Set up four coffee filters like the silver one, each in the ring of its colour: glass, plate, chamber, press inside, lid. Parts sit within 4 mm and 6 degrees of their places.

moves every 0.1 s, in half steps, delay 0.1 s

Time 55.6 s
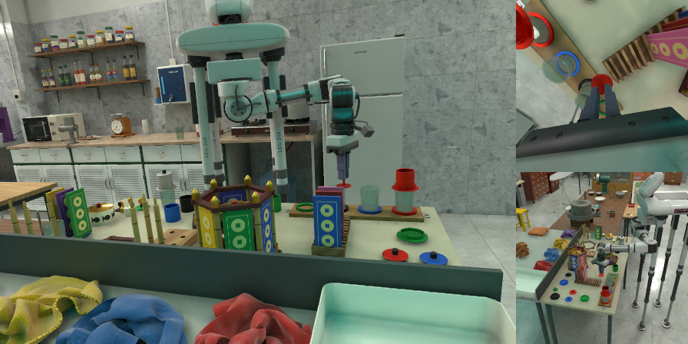C514 R564570498500600500436500423011e570508589

R603460507500500498497
R603462509500500498497
R605466509500500498497
R601474507500500500497
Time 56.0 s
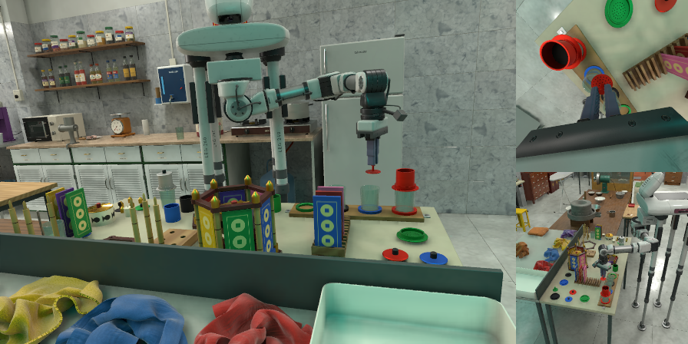C514 R586562500500600500436500423011e569506589

R593482506500500500497
R571498506500500498497
R543516504500500498497
R520522502500500498497
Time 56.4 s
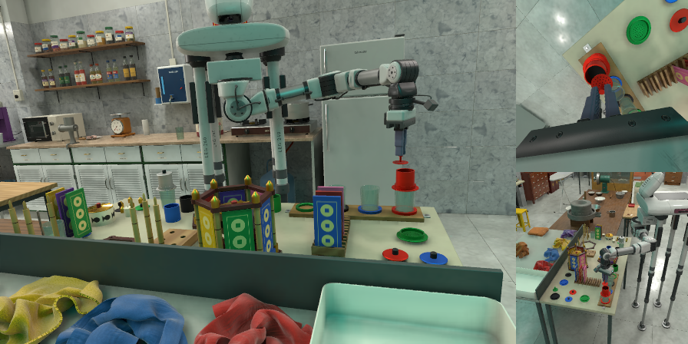C514 R603559501500600500436500423011e570507585

R508512499500500498497
R502502500500500498497
R498500500500500500497
R498500500500500500497
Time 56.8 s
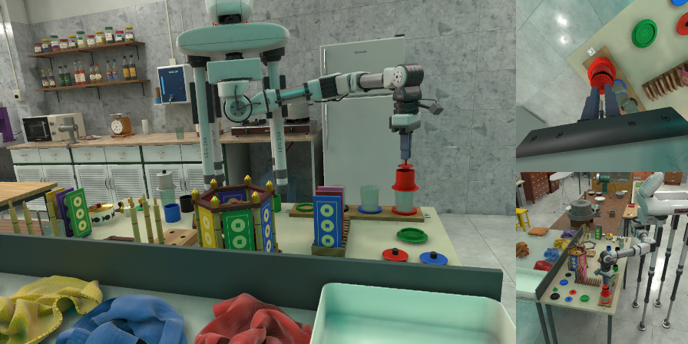C514 R605561501501600500436500423011e570507585

hold
R500502500500500500497
R500516500500500500497
R500532500500500500497
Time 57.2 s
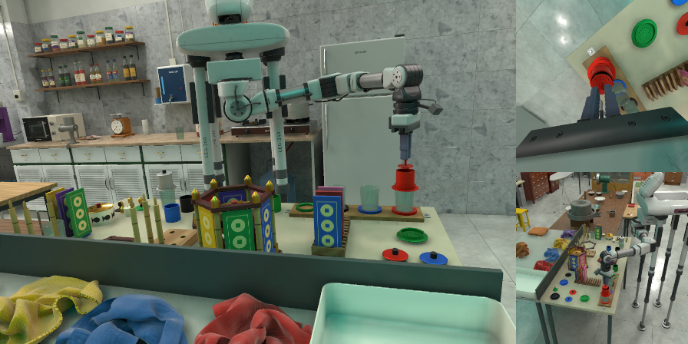C514 R605563501501600500436500423011e570508585

R500540500500500500497
R500540500500500500497
R500536500500500500497
R500530500500500500497
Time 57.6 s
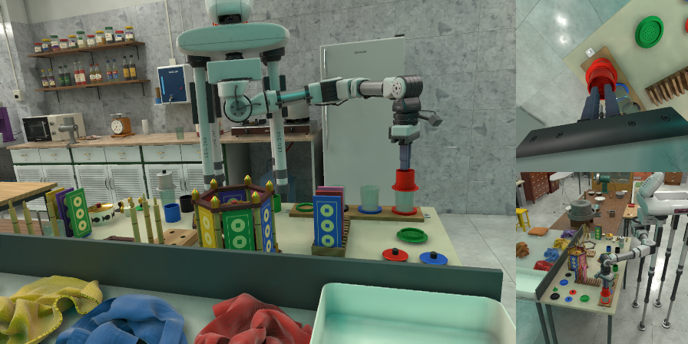C514 R605571501501600500436501423011e570512585

R500518500500500500497
R500506500500500500497
hold
hold
R500500500500500500510
R500500500500500500505
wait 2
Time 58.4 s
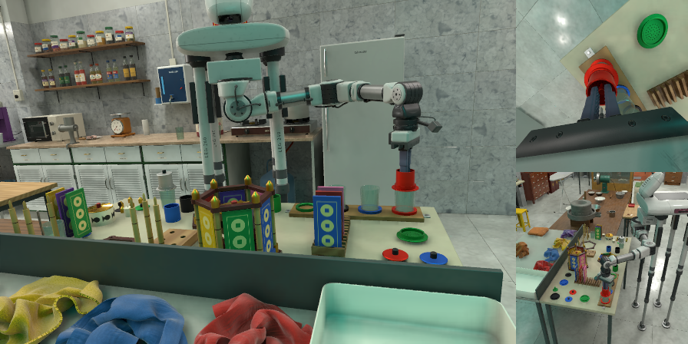C514 R605573501501600500436500423011e570513585

hold
hold
hold
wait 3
R500478500
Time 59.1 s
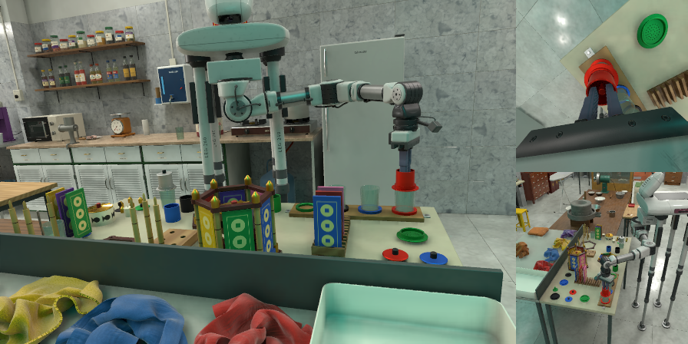C514 R605573501501600500436500423016e570513585

R498458498500500500517
R493448489
R486454473
R473476446
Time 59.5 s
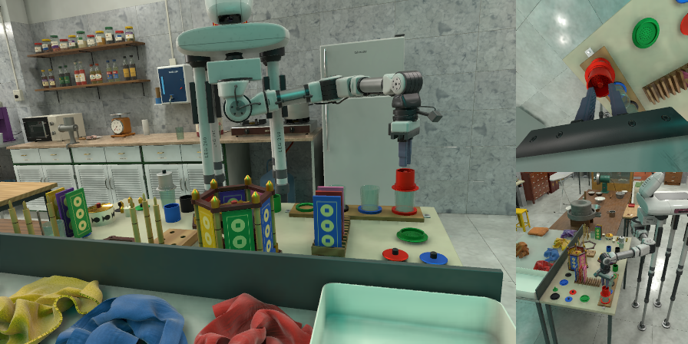C514 R603564499501600500436500423033e570508583

R463502423
R456528409
R454542406
R454550408
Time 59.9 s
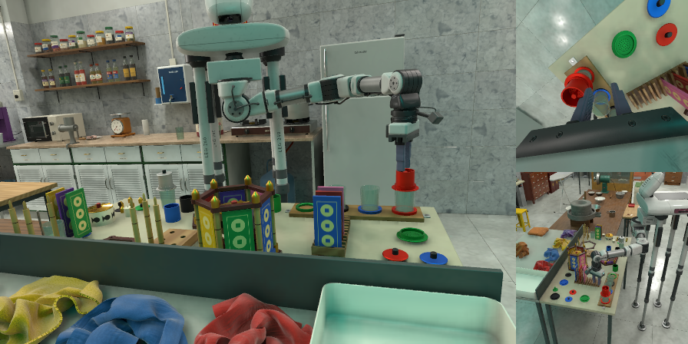C514 R595568481500600500436500423033e568511567

R456554409
R456558411
R456560411
R456558411
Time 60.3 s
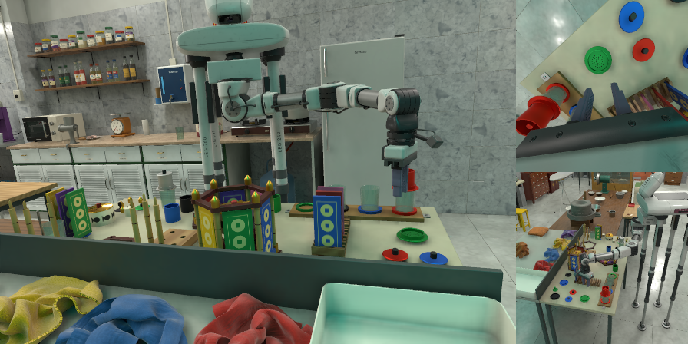C514 R586578464500600500436500423033e565515554

R456558411
R459558415
R463556421
R471548442
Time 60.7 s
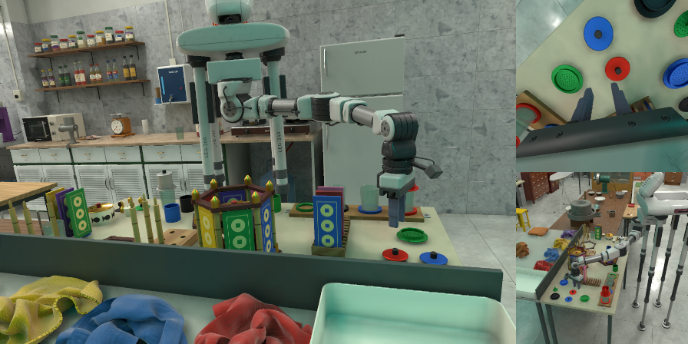C514 R577590446500600500436500423033e555523535

R483538465
R495520484
hold
hold
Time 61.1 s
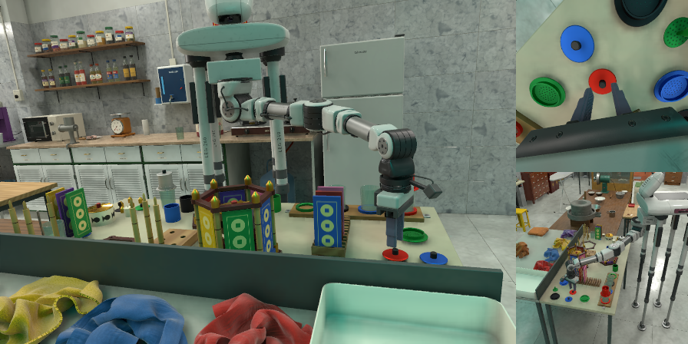C514 R574597439500600500436500423033e546528525

R500500500500498500500
hold
R500500500500500500500
R500500500
R500506498
R498512498
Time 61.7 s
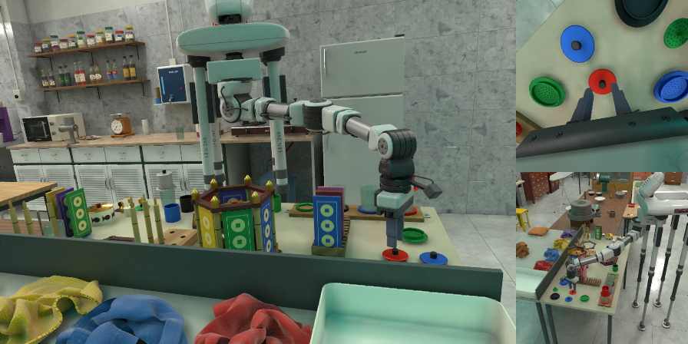C514 R574597439501600500436500423033e546528525

R498516498
R500518498500500500476
R502520500
R502522500
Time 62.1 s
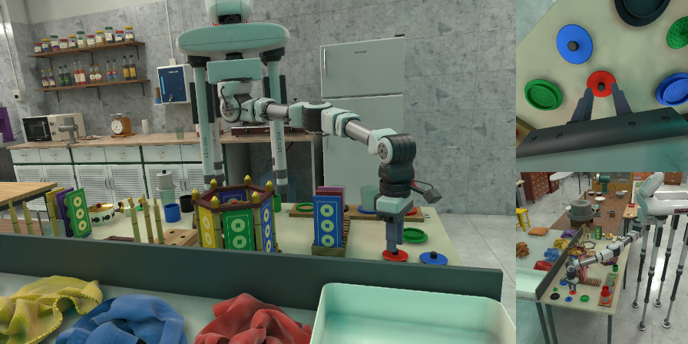C514 R573600438500600500436500423033e545530524

R500516500
hold
hold
hold
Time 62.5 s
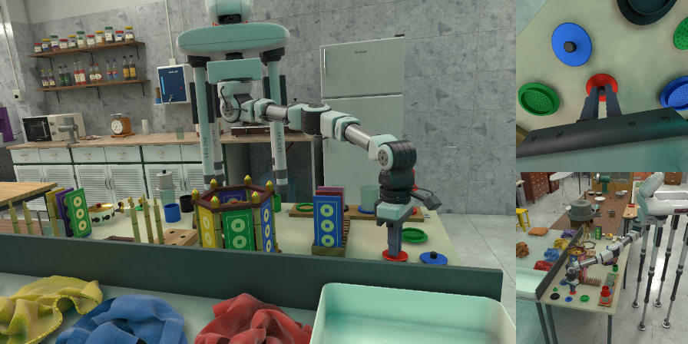C514 R574603438500600500436500423013e544531523

hold
R500500500500500500496
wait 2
R500476500
R500448502
R505418510
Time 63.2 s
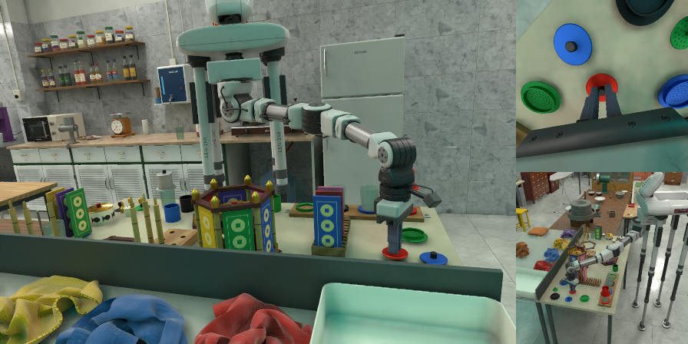C514 R574598439501600500436500423013e546528524

R510402519
R517398535500500500500
R524404550
R534418569
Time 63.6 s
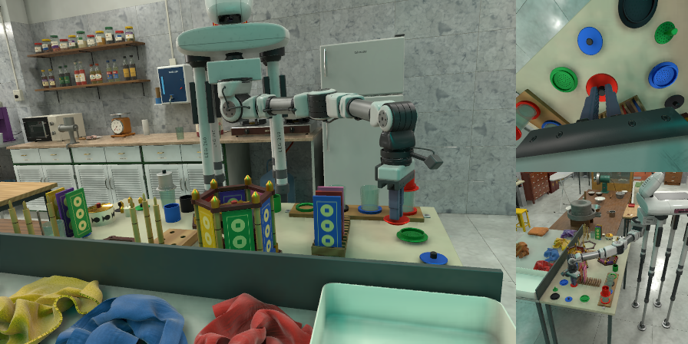C514 R576580444501600500436500423013e551520530

R539434581
R546452592
R549466598
R551476602
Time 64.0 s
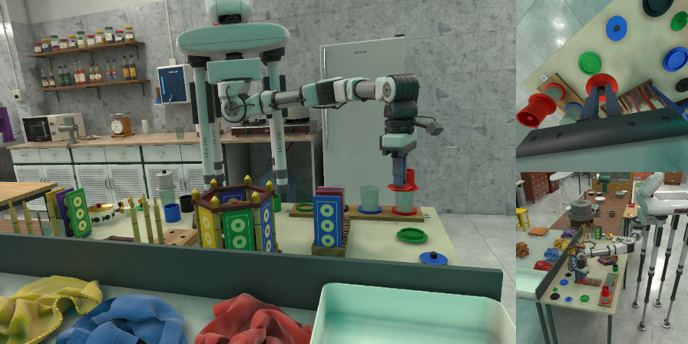C514 R587566464501600500436500423013e564510553

R551484602
R551490602
R551490602
R549490598
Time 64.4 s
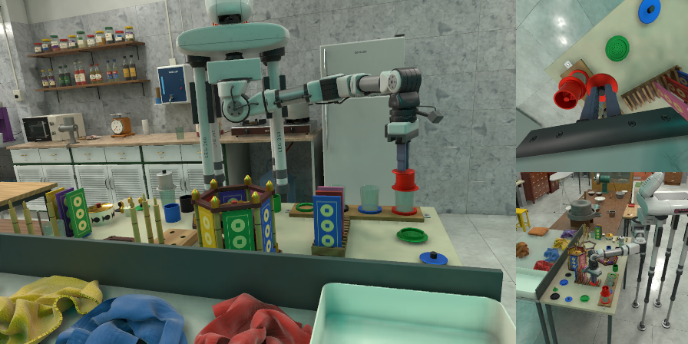C514 R598564486501600500436501423013e569508573

R544494589e506504576
R532504564
R519514538
R510510517
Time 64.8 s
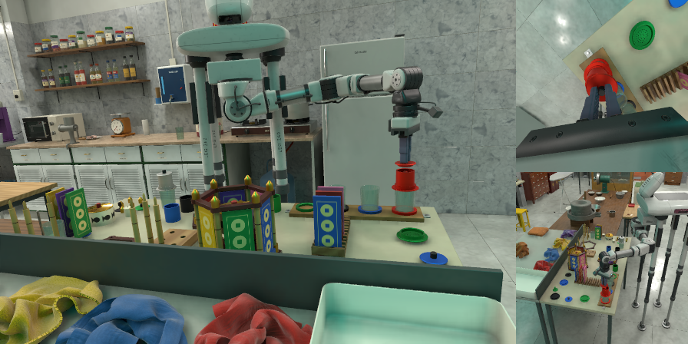C514 R605564500501600500436500423013e570509584

R503504506
hold
hold
R500512500
R500522500
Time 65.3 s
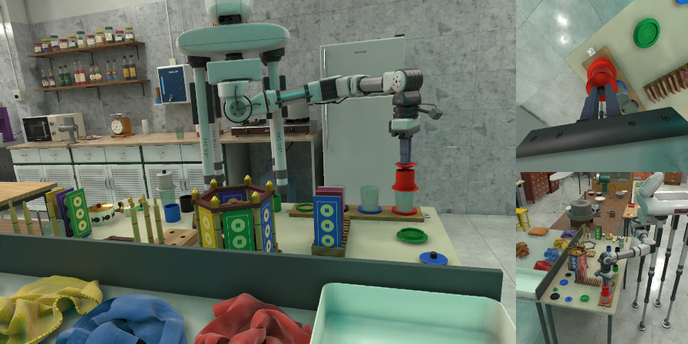C514 R605564501501600500436501423013e570509585

R500524500
R500518500
hold
R500502500
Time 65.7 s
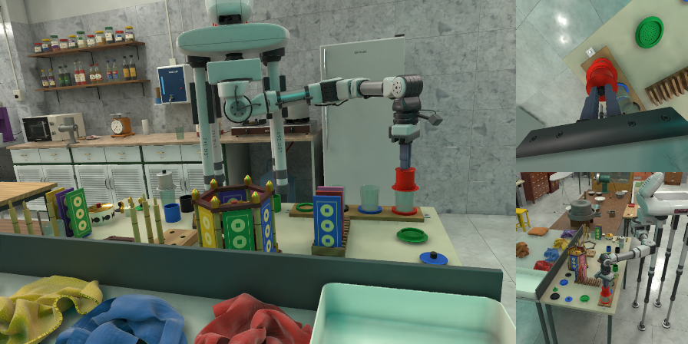C514 R605569501501600500436501423013e570512585

hold
hold
R500502500500500500512
hold
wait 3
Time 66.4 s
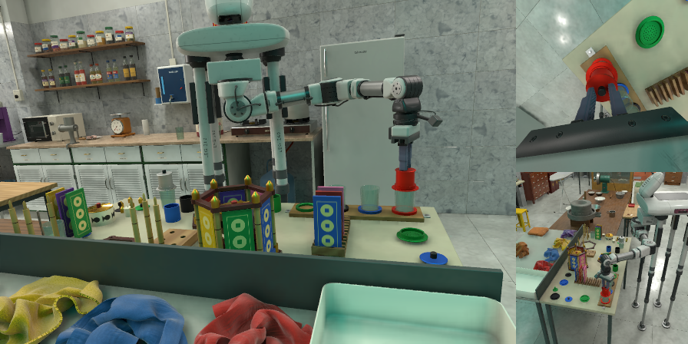C514 R605569501501600500436501423025e570512585

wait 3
R500480500
R498460496500500500540
R488458483498500498540
R475470466498500498540
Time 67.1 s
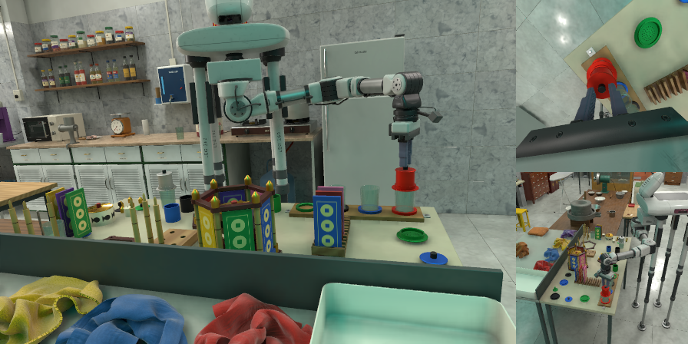C514 R605565501501600500436501423025e570510585

R457484441498500496540
R443494421498500496540
R434504409496500494526
R434508407496500494500
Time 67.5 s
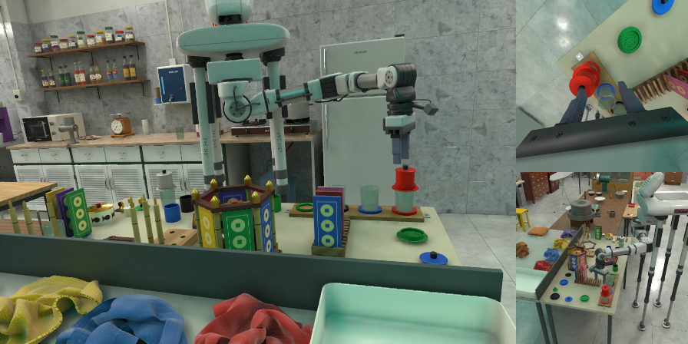C514 R595561487504600498436501423072e569507574

R432512407496500496500
R434514407496500496500
R434516407496500494500
R434516409496500494500
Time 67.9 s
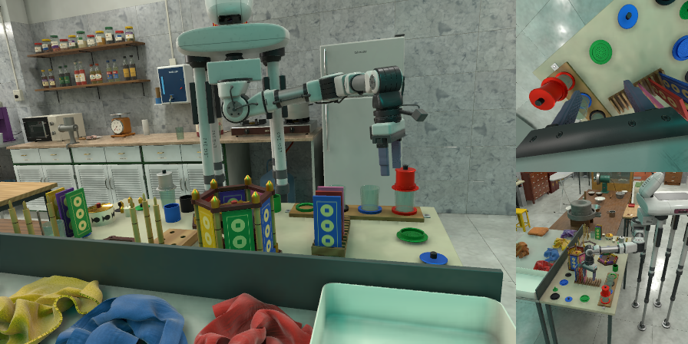C514 R582563470507600495436500423076e567508563

R432516409496500494500
R434520409496500494500
R434524409496500494500
R436530411494500495500
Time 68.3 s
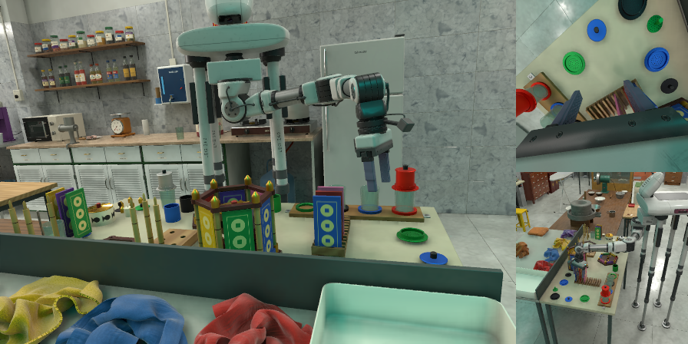C514 R566568448511599492436501423076e558510541

R436536413
R439542415496500496500
R441552419496500494500
R446564426496500494500
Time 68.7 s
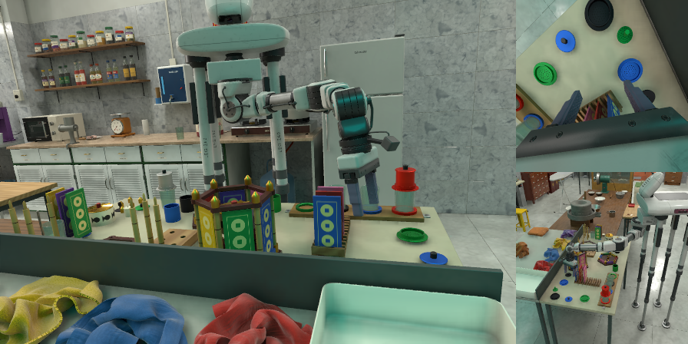C514 R552575430514598489436500423076e547516525

R459578439496502496500
R470586454
R484578475498500498500
R493558491
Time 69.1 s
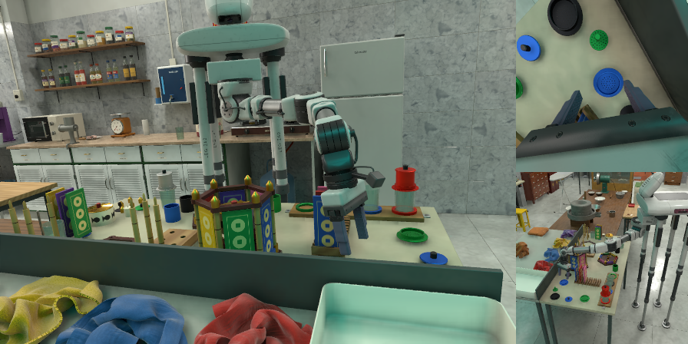C514 R544592418516598487436500423076e536525515

R500530498
hold
hold
hold
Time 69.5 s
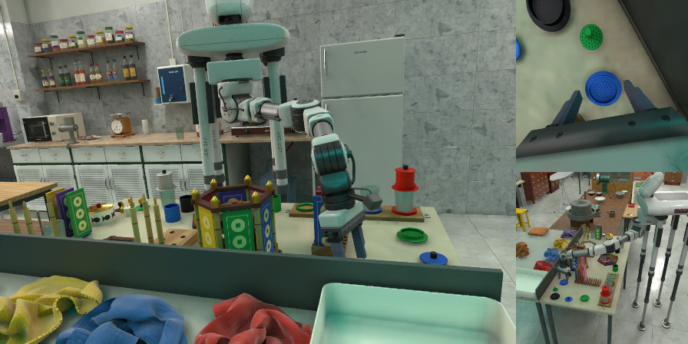C514 R543598417516598486436500423076e536527515

hold
R500512500
R500522500498500500478
R500524500
R502518502
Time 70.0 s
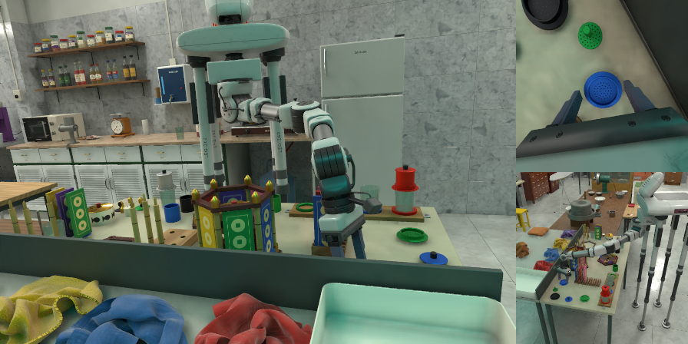C514 R544601417516598486436499423076e536528515

R500510500
R500504500
hold
hold
R500500500500500500496
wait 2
R500478500
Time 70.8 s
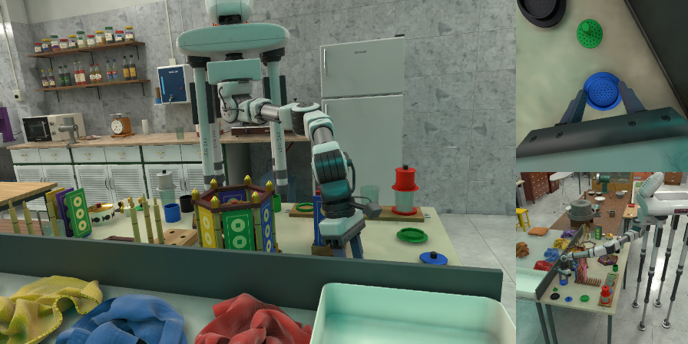C514 R544602418516598486436499423058e536529515

R500454500502500500500
R500424502
R500406504
R505394510
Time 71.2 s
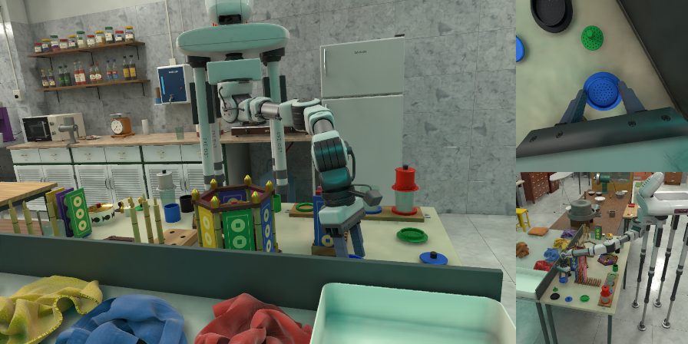C514 R543594418517598486436500423058e537525516

R508394517
R513398529
R520404542
R525418560
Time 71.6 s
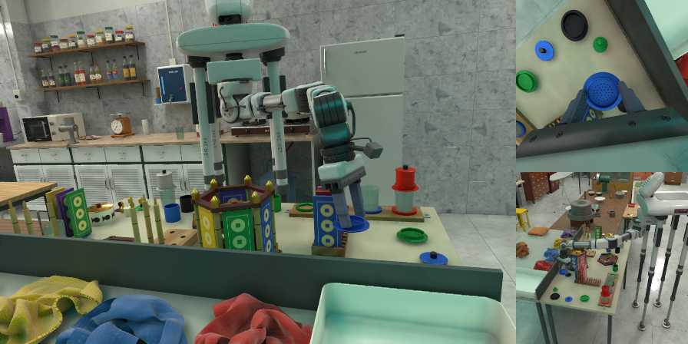C514 R545571421517598486436500423058e541513520

R533434575e556466573
R538456589
R542476597
R543496601
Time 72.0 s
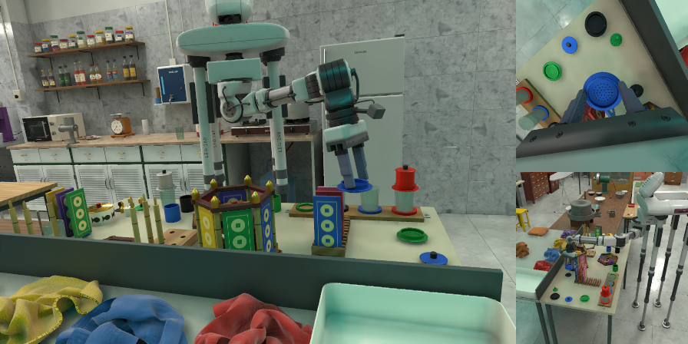C514 R552557437517598486436500423058e553504535

R543510601
R543522599
R542530597
R542532597
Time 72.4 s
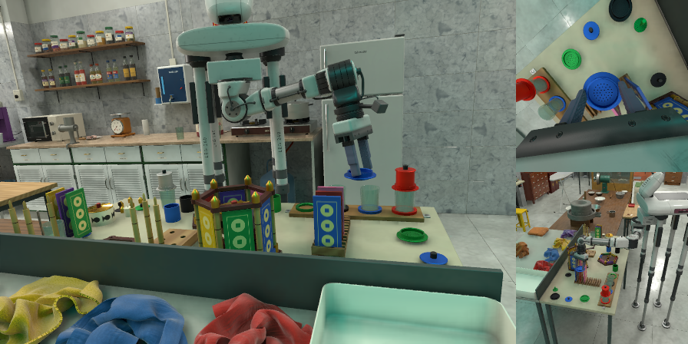C514 R562559460517598486436500423058e565504561

R542534597
R540534597
R540534597
R540534595
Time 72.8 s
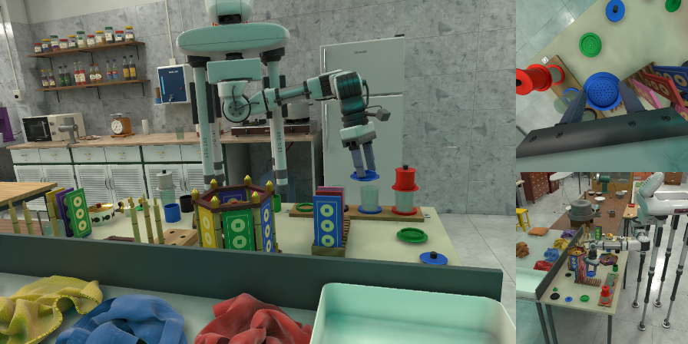C514 R570565478517598486436500423058e569505577

R540534595
R538534591
R535534583
R527532560
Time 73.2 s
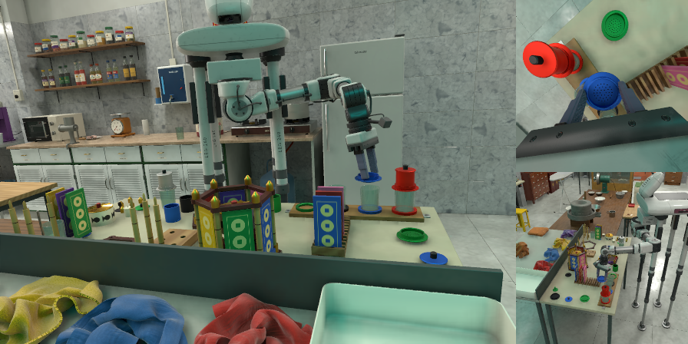C514 R580573501517598487436500423058e569509601

R517526537
R506516518e498512518
Re499508508
hold
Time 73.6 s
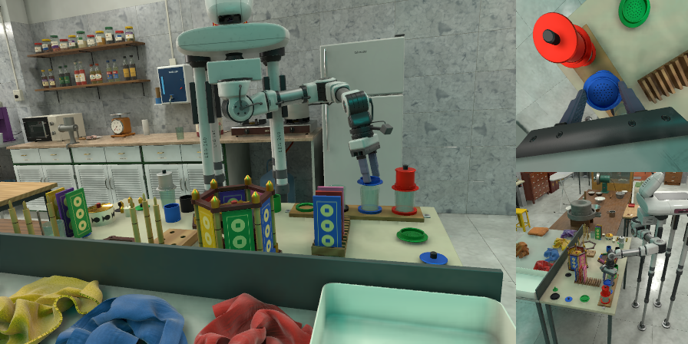C514 R583578508517598487436501423058e568511606

hold
R502510498
R502522498
R502524498
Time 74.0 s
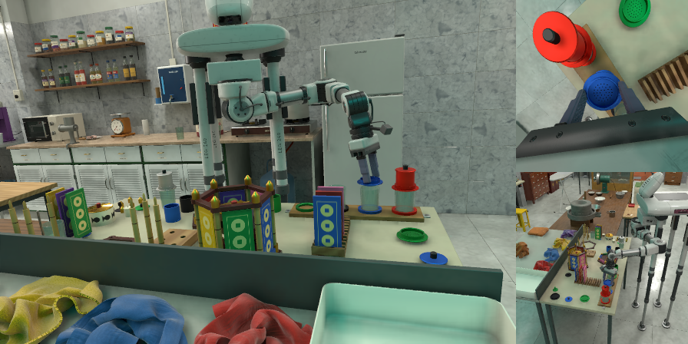C514 R583578508517598487436501423058e568512605

R500516500
R500508500
hold
R500502500
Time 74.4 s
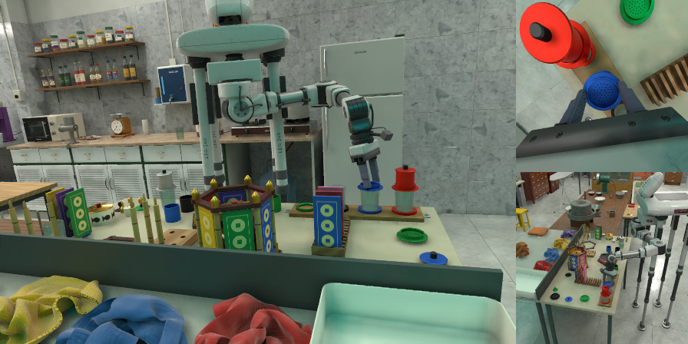C514 R583582507517598487436501423058e568514605

hold
R500502500500500500510
hold
hold
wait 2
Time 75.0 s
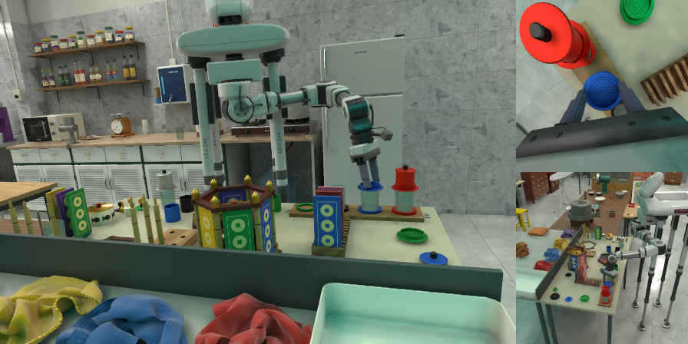C514 R583582507517598487436501423067e568514605

hold
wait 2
R498482500
R494466499500500500503
R471466492
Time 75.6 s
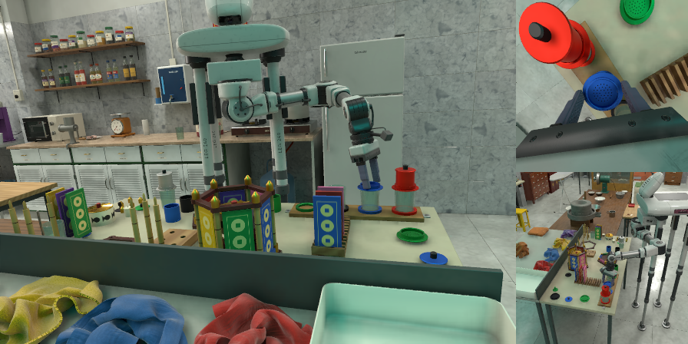C514 R583581507517598487436501423068e568513605

R444480485
R416492479502500502500
R398498477504500504500
R387502476502500504500e508502455
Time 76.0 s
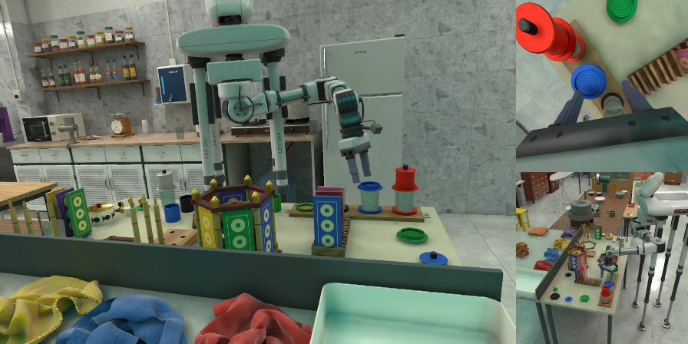C514 R569576504516598488436501423071e569509600

R386506480502500504500
R386508484502500504500
R386510486502500504500
R387510490502500504500
